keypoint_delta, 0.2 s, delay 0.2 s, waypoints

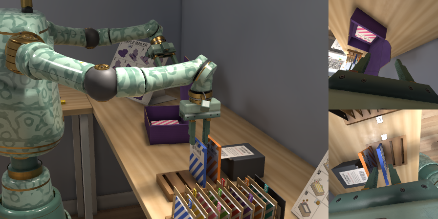R 105 492 1215, 0 100 1, -95 0 -31, 30. L 28 432 1875, 37 73 -57, 85 -1 53, 70. Base. Camera 647, 0 31 95, 100 -1 0

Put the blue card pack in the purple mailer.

R500526500479500494522500508 L501500500499502500499501499 B500500500
